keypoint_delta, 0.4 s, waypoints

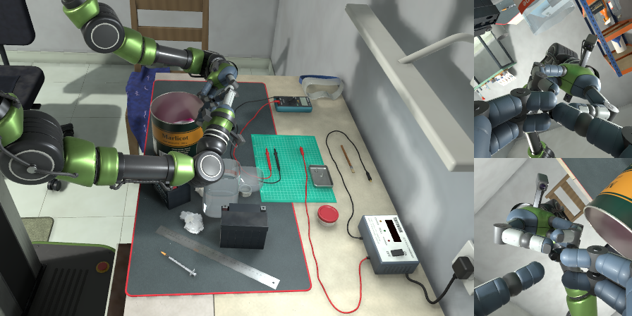R -14 611 880, -13 15 98, -59 78 -20, 14, tips 0 -16 130, 12 15 130, -12 15 130. L -11 622 895, -14 9 -99, 78 -60 -16, 0, tips 0 8 130, 12 -6 130, -12 -9 131. Base. Camera 862, 5 67 74, 100 -7 0

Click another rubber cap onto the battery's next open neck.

R499500500504497501498504499t500500500i500500500m500500500 L501502500503496499496502500t500498499i500500500m500503498 B500500500
